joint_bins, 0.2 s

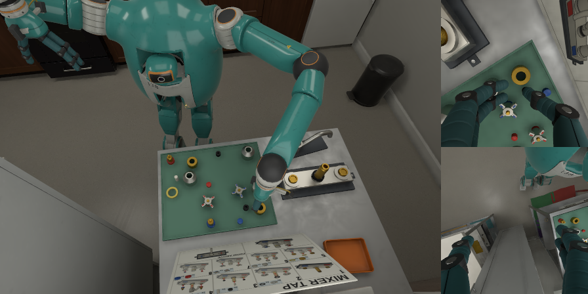R joints 120 86 -66 117 131 -110 -24, 289 -247 389, 0 0 -100, 0 100 0, 126, tips 0 -75 146, 12 74 147, -12 74 147. L joints 89 73 -92 80 -77 74 4, 513 391 80, -1 0 -100, 95 -32 0, 22, tips 0 22 145, 12 -17 146, -12 -18 146. Torso joints 486. Base. Camera 795 306 877, -50 -7 -86, -13 99 -1

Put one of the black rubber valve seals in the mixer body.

128 128 128 128 128 128 128 255 128 128 128 128 128 128 128 128 128 129 113 124 119 129 125 125 44 128 127 129 128 128 128 128 128 128 128 128 128 128
